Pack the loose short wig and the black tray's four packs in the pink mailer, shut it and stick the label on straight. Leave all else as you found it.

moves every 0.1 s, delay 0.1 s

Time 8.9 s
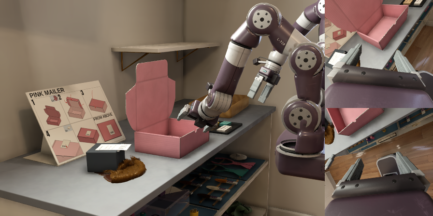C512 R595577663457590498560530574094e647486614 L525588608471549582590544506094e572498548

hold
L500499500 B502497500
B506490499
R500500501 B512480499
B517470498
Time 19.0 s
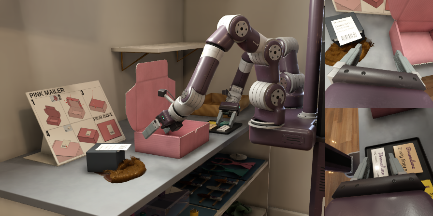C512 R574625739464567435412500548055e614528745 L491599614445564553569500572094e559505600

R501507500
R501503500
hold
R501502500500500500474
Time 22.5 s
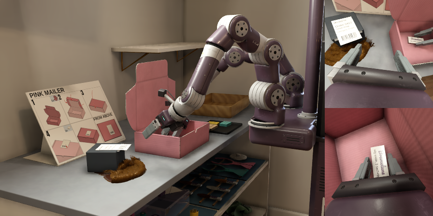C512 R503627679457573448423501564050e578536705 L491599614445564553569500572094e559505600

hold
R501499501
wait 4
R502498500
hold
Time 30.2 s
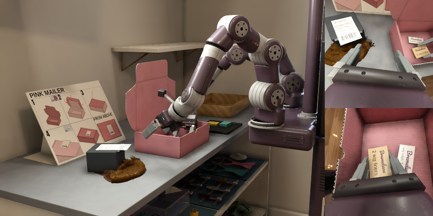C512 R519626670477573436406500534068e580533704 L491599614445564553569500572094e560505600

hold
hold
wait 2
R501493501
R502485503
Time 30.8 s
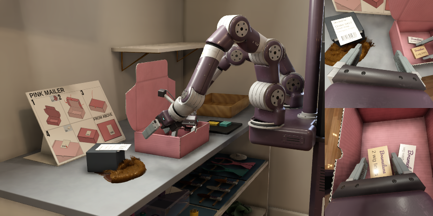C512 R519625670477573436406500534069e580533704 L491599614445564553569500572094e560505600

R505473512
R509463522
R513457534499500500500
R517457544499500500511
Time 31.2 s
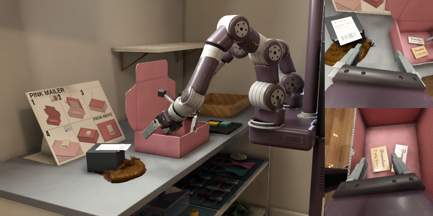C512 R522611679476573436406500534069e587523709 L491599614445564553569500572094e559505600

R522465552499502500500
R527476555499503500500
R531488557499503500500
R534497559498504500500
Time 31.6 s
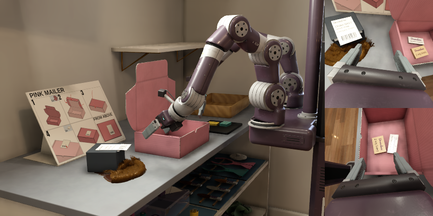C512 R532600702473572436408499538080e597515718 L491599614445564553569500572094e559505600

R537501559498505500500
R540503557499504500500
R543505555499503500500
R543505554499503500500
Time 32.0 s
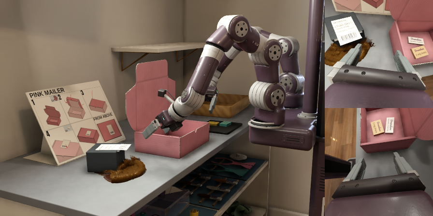C512 R549601726468570436410500544080e606514730 L491599614445564553569500572094e559505600

R543505554499503500500
R544505555499503500500
R544505555499503500500
R543505554499504500500
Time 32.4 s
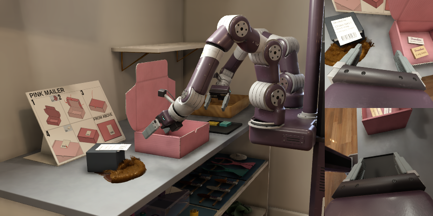C512 R567603749464568436413500549080e615517743 L491599614445564553569500572094e559505600

R542505553500504500500
R539505549500503500500
R530504537500502500500
R520503523
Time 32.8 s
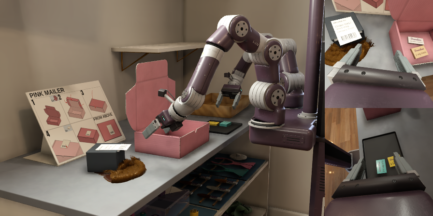C512 R583605769460567437415500553080e623523754 L491599614445564553569500572094e559505600

R510501510500500500500
hold
R501500500
hold
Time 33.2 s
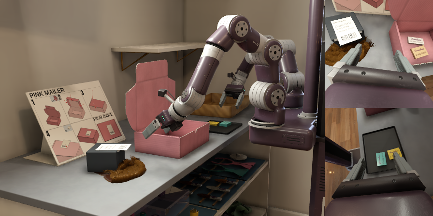C512 R585606772460567437415500553080e624525756 L491599614445564553569500572094e559505600

hold
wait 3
R500499498
hold
hold
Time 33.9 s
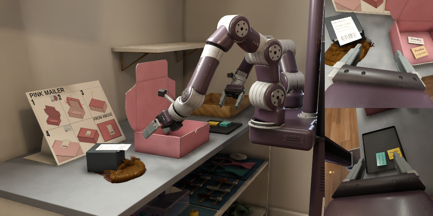C512 R585606771461567437415500553080e624525756 L491599614445564553569500572094e559505600

hold
R500501499500504500493
R499502498500509500500
R497503497500516500500
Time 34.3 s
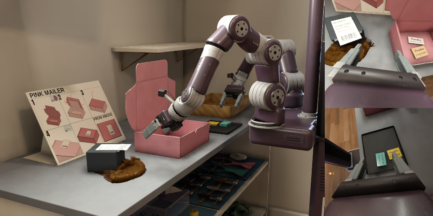C512 R584606771457567439419500558073e624524755 L491599614445564553569500572094e559505600

R495505496500522500500
R495506496500525500500e511492482 Le499500500
R495507497500526500500
R495507497500527500500
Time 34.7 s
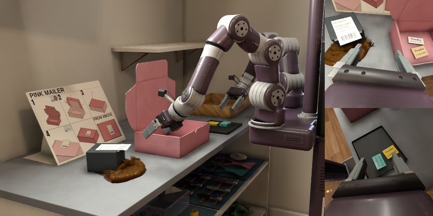C512 R582609770439567458444500583073e629520748 L491599614445564553569500572094e559505600

R496506498500528500500
R497506498500528500500
R497507498500528500500
R497507498500528499500
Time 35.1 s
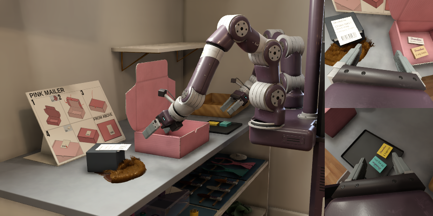C512 R580612769427566486481500598073e631517739 L491599614445564553569500572094e559505600

R498507498500528499500
R499507498501527500500e498495477
R500507498501527500500e495496481
R500507498500527500500e493497482
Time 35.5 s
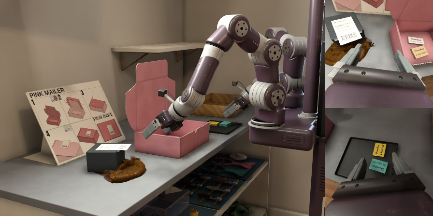C512 R579616768427567516522500598073e631515730 L491599614445564553569500572094e559504600

R500507498500525500500e491500483
R500509498500521500500e491502489
R501512499500516500500e489505496
R501515500500509500500e491510502
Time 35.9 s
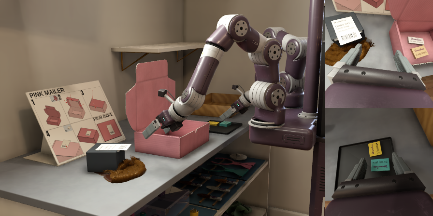C512 R578620767436567537551501586073e627516725 L491599614445564553569500572094e559504600

R501516500
R501513501
R501508500501500500474
R500503500e503506494 Le499500500
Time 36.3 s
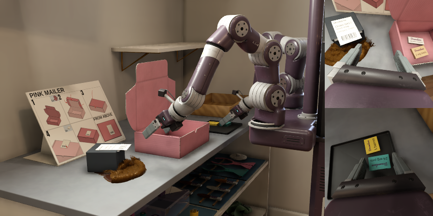C512 R579626767437567539553500585071e625521727 L491599614445564553569500572094e559505600

R500500500500500500500
hold
hold
hold
hold
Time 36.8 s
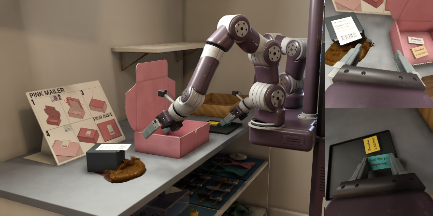C512 R578626767437567539553500585059e626521726 L491599614445564553569500572094e559505600

hold
hold
R500500501
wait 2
R501495499
R500489498500498500500e502489497
R494482491500493500500e499482500 Le499498499
R489478482500487500500
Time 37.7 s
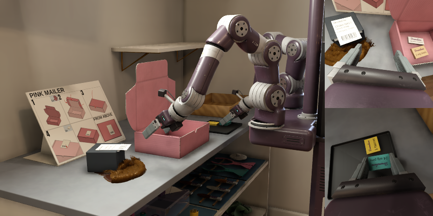C512 R578623766436567538551500586059e626517725 L491599614445564553569500572094e559504600

R483480471500478500500
R478482464500471500500
R475483459499467500500
R476484457499466499500
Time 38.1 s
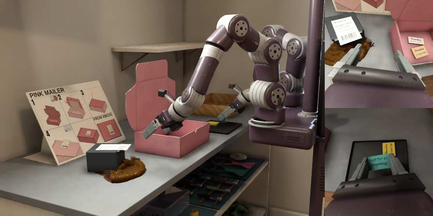C512 R570615754428568516520499598059e625510724 L491599614445564553569500572094e559504600

R477485457499465500500
R478484458499465500500
R480484458499465500500
R481484458499466499500
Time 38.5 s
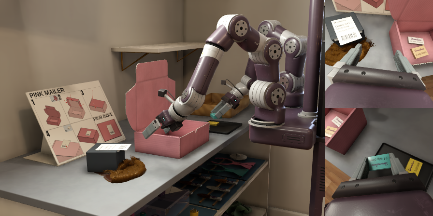C512 R560608736430569480471499596059e619506725 L491599614445564553569500572094e559504600

R480484458499467499500
R479484459499468500500
R473487460499474500500
R465491461500481499500
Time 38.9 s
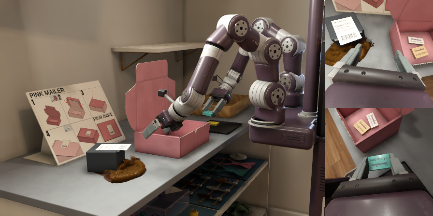C512 R551602719448570451431500573059e610504723 L491599614445564553569500572094e559504600

R456495462501488499500
R449497462501493500500
R445498462501496500500
R445500462501497500500
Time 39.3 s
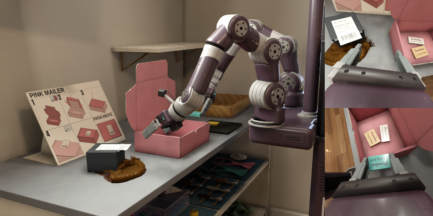C512 R531601703459572444420501560059e596508717 L491599614445564553569500572094e559504600

R451504461501498500500
R457510460501499501500
R465516460500500501500
R471522459
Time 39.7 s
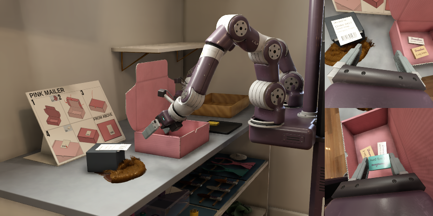C512 R510604686462574445418500557059e583517709 L491599614445564553569500572094e559504600

R473525459
R474525460
R477525462
R480524466
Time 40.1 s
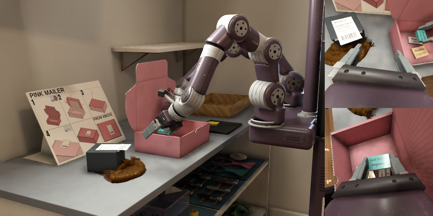C512 R499615669462574444418501557059e573529700 L491599614445564553569500572094e559504600

R486522476
R492519486
R497515493
R499509497500500501510
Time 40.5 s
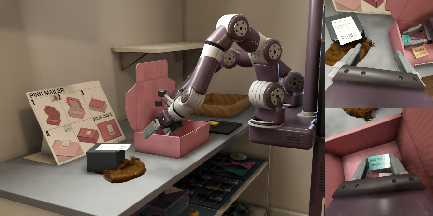C512 R493625660461573444418500558059e569538695 L491599614445564553569500572094e559504600

R501504500
R501500500500500500500
hold
hold
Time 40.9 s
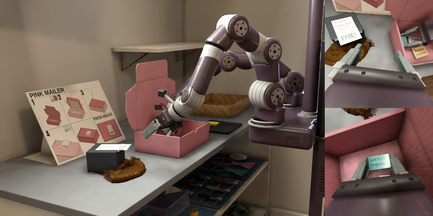C512 R493626660461573444418500557059e569539695 L491599614445564553569500572094e559504600

hold
hold
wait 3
R502499501
hold
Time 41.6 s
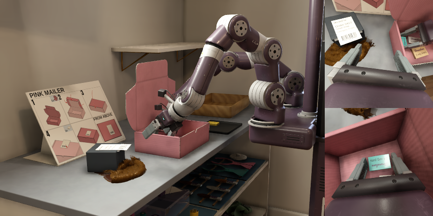C512 R493626660461573444418500558069e569539695 L491599614445564553569500572094e559504600

hold
R501498500
hold
R501498500
R502494501
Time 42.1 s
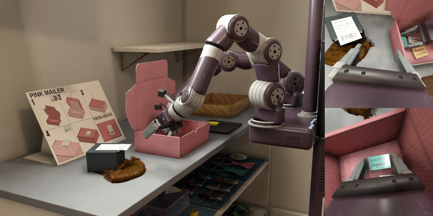C512 R493626660461573444418500558069e569539695 L491599614445564553569500572094e559504600

R503487503
R508479511
R514473520
R523470532
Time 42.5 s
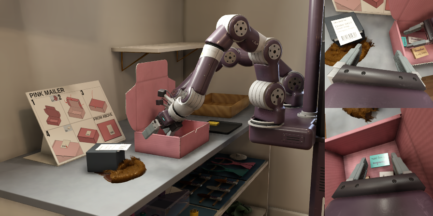C512 R495618664460573444418500558069e572532698 L491599614445564553569500572094e559504600

R529471543
R533472549
R534474550
R534477550500500499500
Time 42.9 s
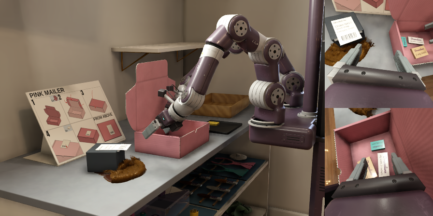C512 R508607683460573444419499558069e583518708 L491599614445564553569500572094e559504600

R534480551500502499511
R534486553500506500500
R534493554500509500500
R534498554500513500500
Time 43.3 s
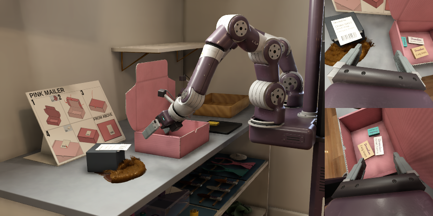C512 R522600706455572448424499565080e595510718 L491599614445564553569500572094e559504600

R534501553500517500500
R533502549500522501500
R533503547500527501500
R534505546500530501500
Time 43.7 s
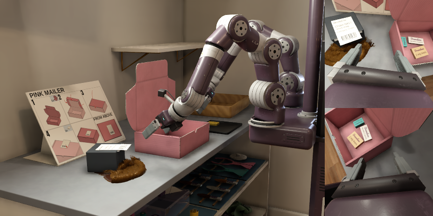C512 R536601727439571464448499585080e607506723 L491599614445564553569500572094e559504600

R534505547500531501500
R534505547500531501500
R535505547500532501500
R536505547500532501500
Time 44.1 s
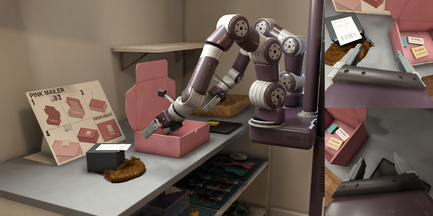C512 R550603746428569494490499600080e619505722 L491599614445564553569500572094e559504600

R536505546500531501500
R535505544500530501500
R532504540500527501500
R525502530501520500500
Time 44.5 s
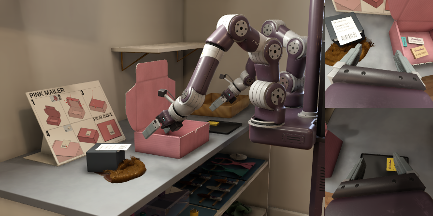C512 R565605764430567523532501595080e626507721 L491599614445564553569500572094e559504600

R516501520501513500500
R508501510500507500500
hold
hold
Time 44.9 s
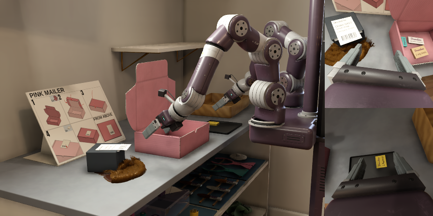C512 R569606769433567532543501590080e628508720 L491599614445564553569500572094e559504600

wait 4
R500500500
hold
hold
hold
R498505501500500500481 Le503502502
R495512503e491508510
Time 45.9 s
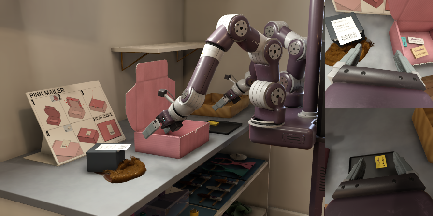C512 R569606769433567532543500590080e628509720 L491599614445564553569500572094e559505600

R491522505e485515517
R488529507
R490530505
R494525503501500500500
